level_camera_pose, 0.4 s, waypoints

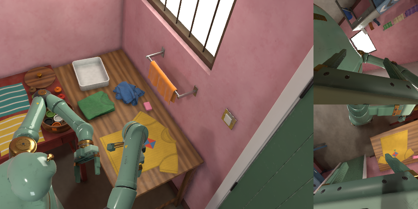R 28 1093 585, 0 100 0, -40 0 91, 110. L -155 1222 578, 18 17 -97, 73 -69 2, 110. Base. Camera 1672, 9 77 63, 99 -12 0
R507773396500600500460500591110 L461806395518517403573431502110 B500500500

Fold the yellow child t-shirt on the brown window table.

L448824392485557419560440447110
